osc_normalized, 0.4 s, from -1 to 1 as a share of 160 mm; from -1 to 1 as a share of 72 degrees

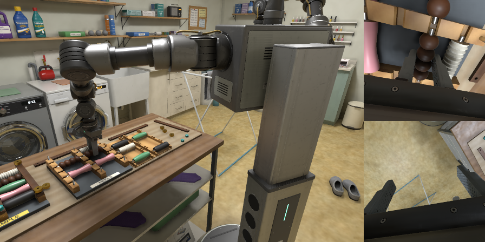R 339 -187 453, 0 0 -100, 0 100 0, 110. L 338 643 54, 0 1 -100, 89 45 0, 28. Base. Camera -610 590 582, 85 -34 -40, -36 -93 1

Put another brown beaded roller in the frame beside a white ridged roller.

[0.000, 0.000, 0.000, 0.000, 0.000, 0.000, -1.00, 0.000, -0.001, -0.005, -0.006, -0.003, 0.000, 0.21, 0.000, 0.000, 0.000]
